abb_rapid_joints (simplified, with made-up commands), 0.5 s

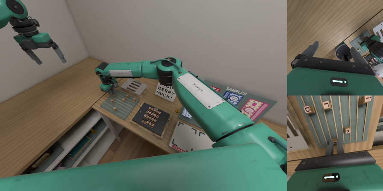R joints 88 -10 -104 57 -84 78 -167, 626 167 25, 0 0 -100, -80 60 0, 13. L joints 116 52 -104 80 104 -100 27, 644 413 298, 0 0 -100, 0 -100 0, 110. Torso joints 638. Camera 133 -6 559, 64 -8 -76, -12 -99 0
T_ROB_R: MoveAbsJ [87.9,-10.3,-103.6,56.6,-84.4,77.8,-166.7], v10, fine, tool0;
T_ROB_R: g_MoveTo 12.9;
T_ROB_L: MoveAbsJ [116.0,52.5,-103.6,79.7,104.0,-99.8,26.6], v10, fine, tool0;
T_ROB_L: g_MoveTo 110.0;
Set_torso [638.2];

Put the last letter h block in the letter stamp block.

T_ROB_R: MoveAbsJ [93.3,-3.5,-101.3,70.7,-83.1,80.2,-160.0], v150, fine, tool0;
T_ROB_R: g_MoveTo 8.0;
T_ROB_L: MoveAbsJ [116.1,52.4,-103.6,79.7,104.0,-99.9,26.6], v10, fine, tool0;
